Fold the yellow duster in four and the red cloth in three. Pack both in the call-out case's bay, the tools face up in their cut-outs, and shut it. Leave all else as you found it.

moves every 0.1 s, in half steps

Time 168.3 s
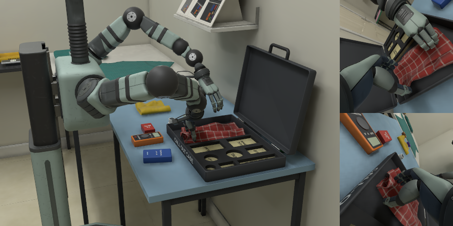C521 R518658604513599510476493597057t512504605i517574606m503574605r490575602e492580520 L536640631515598511455497589066t513500605i518422605m503421605r490421602e463559671

R498490499 L436488560494506506500
R498490499 L438490561494506506500
R498490499 L438494561494506506500
R497490501 L435496561494506506500
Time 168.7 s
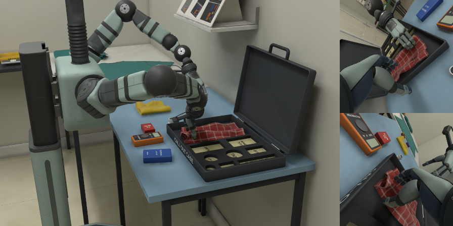C521 R518656604513599511476493597057t512504605i517574606m503574605r490575602e492579519 L522639644511599506459499591066t513500605i518422605m503421605r490421602e454553683

R497490501 L435498561496506507500
R498490499 L438498561497506505500
R499490497 L436500560499506506500
R499490497 L436502560498506508500
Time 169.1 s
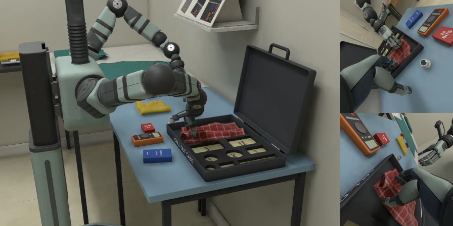C521 R518654604513599510476493597057t512504605i517574606m503574605r490575602e491579518 L508639658507600503463500593066t513500605i518422605m503421605r490421602e444550693

R498490496 L436502560498506508500
R497492498 L436504560498506508500
R498492496 L436504560498506508500
R499492495 L438506561499506506500
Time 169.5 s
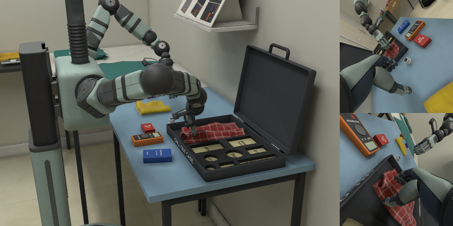C521 R518653603513599510476493597057t512504605i517574606m503574605r490575602e490578518 L495640671501600500468500595066t513500605i518422605m503421605r490421602e434549701

R499492495 L441510560
R499492495 L442512558501502503500
R500494493 L448520553
R499496495 L458528543
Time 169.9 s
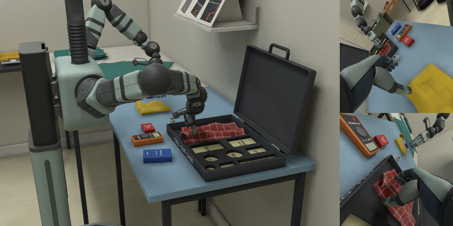C521 R518652601514599510476493597057t512504605i517574606m503574605r490575602e489578516 L483644683500600500469500595066t513500605i518422605m503421605r490421602e426548705

R499498495 L470526531
L480520521
L489510510
R498498499
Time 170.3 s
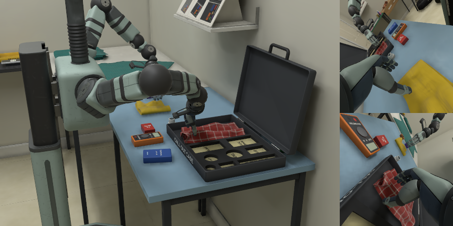C521 R518651601513599510476493597057t512504605i517574606m503574605r490575602e488578516 L479647687500600500469500595066t513500605i518422605m503421605r490421602e425550707

hold
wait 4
L499500497
hold
hold
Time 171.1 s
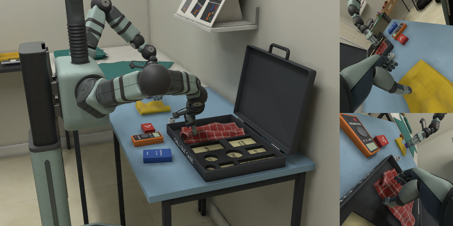C521 R518651601513599510476493597057t512504605i517574606m503574605r490575602e488578516 L480647687500600501469499595066t513500605i518422605m503421605r490421602e425549707

hold
R497500498499502502500t500502500i500499500m500497500r500497500
R497500498498502503500t500505500i500495500m500493500r500493500
R495502497495502504500t500508500i500492500m500490500r500490500
R494504494494504506500t500510500i500490500m500489500r500489500
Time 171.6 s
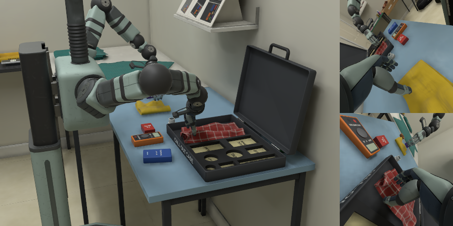C521 R518652600511599508477495597047t512509605i517569606m503568606r490568602e489578516 L480647687500600501469499595066t513500605i518422605m503421605r490421602e425549707

R494504494493506508500t500510500i500490500m500489500r500489500
R495502497493504508500t500510500i500489500m500489500r500489500
R495502497493504508500t500510500i500493500m500494500r500495500
R496502495494504506500t500504500i500493500m500495500r500495500
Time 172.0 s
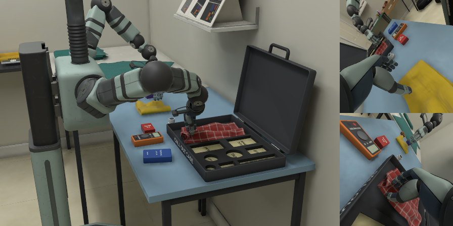C521 R517653599506600503481498598023t512521605i517557606m503555606r490556602e489576518 L480647687500600501469499595066t513500605i518422605m503421605r490421602e425549707

R496502495t500505500
R497502498498502503500t501505499i500495499m500497499
Rt502516495i500490497m500495498
Rt500502500i500499500m500500499
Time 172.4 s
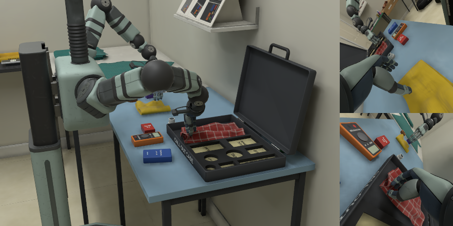C521 R516653599503600501482500598009t513529604i517550605m503551605r490553602e490576519 L480647687500600501469499595066t513500605i518422605m503421605r490421602e425549707

Rm500501501
Rt499494502m500502501
Ri500502500
hold
hold
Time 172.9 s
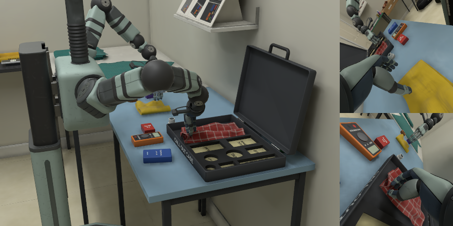C521 R516653599503600501482500598013t513527605i517552605m503552605r490553602e490576519 L480647687500600501469499595066t513500605i518422605m503421605r490421602e425549707

hold
hold
R498498499
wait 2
R498504499
R496510502
R494514506
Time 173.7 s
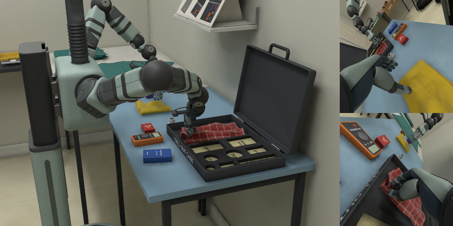C521 R516654599503600501482500598013t513527605i517552605m503552605r490553602e490576519 L480647687500600501469499595066t513500605i518422605m503421605r490421602e425549707

R492518509
R491518511
R492516514
R492514516
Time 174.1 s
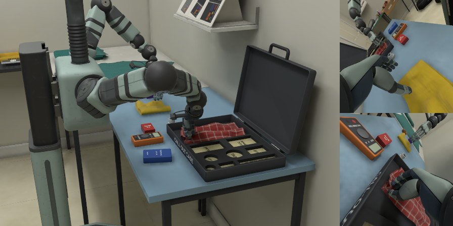C521 R515659601503600501482500598013t513527605i517552605m503552605r490553602e492577521 L480647687500600501469499595066t513500605i518422605m503421605r490421602e425549707

R491512518
R493508519
R493508519
R492506521
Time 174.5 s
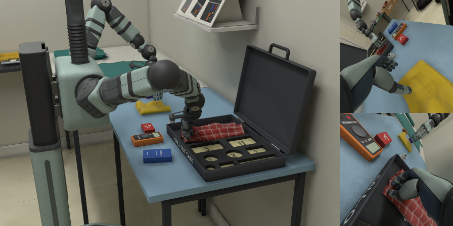C521 R514661606503600501482500598013t513527605i517552605m503552605r490553602e495577525 L480647687500600501469499595066t513500605i518422605m503421605r490421602e425549707

R489504522
R489502522
R491500523
R492500521
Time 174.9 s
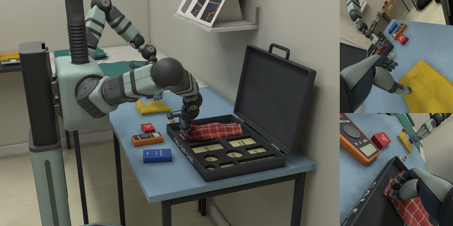C521 R512662611503600501482500598013t513527605i517552605m503552605r490553602e497577529 L480647687500600501469499595066t513500605i518422605m503421605r490421602e425549707

R492500521e510504518
R491500523e510504518
R491500523e511500521
R492498521e509498520
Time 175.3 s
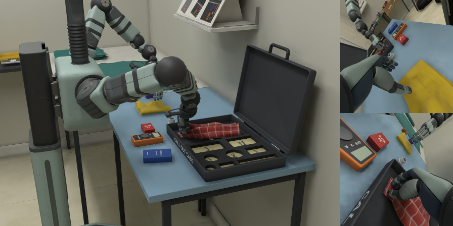C521 R510662616503600501482500598013t513527605i517552605m503552605r490553602e499577533 L480647687500600501469499595066t513500605i518422605m503421605r490421602e425550707

R492496521e508498519
R495490516i501501500e504496516
R500482512i500501500e501492510
R502478504e496490502
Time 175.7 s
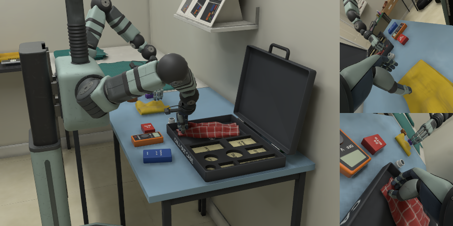C521 R510660620503600501482500598013t513527605i518552605m503552605r490553602e500576536 L480647687500600501469499595066t513500605i518422605m503421605r490421602e425549707

R504478498e493490496
R504480493e492492493
R502482492e494494494
R502486492498500499500e496496495
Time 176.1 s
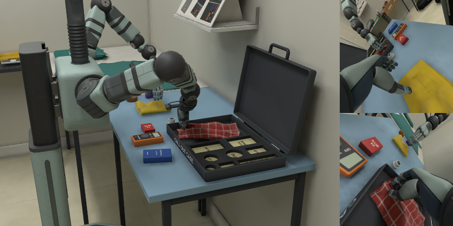C521 R510655619503600501482499598013t513526605i517553605m503552605r490553602e498574535 L480647687500600501469499595066t513500605i518422605m503421605r490421602e425549707

R500490496
hold
R498498499
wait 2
R500500500500502500500t500497500i500503500m500504500r500503500
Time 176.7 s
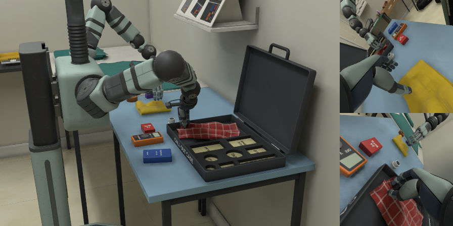C521 R511654618503600500482500598013t513526605i517553605m503552605r490553602e498573534 L480647687500600501469499595066t513500605i518422605m503421605r490421602e425550707

R500500500502504501500t500493500i500506500m500507500r500507500
R502502501502506501500t500490500i500509500m500510500r500509500
R502502501501508498500t500489500i500511500m500511500r500510500
R503500502501510498500t500489500i500511500m500511500r500511500
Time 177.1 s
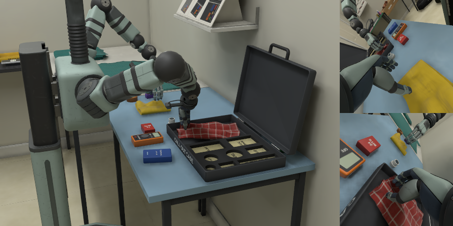C521 R512655619503600501487499599032t512517605i517562605m503562605r490562602e498574534 L480647687500600501469499595066t513500605i518422605m503421605r490421602e425550707

R503500502502510501500t500490500i500509500m500509500r500509500
R502502501502508501500
R502502501501506498500
R500500500501504498500
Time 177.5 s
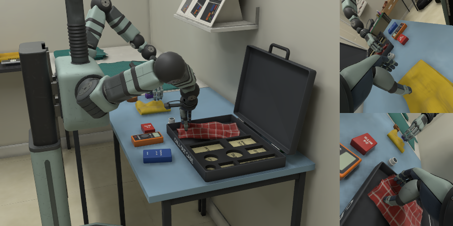C521 R513655619504600502493499600050t512508605i518570605m503571605r490571602e498574534 L480647687500600501469499595066t513500605i518422605m503421605r490421602e425550707

R500500500500504500500
hold
hold
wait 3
R498502499
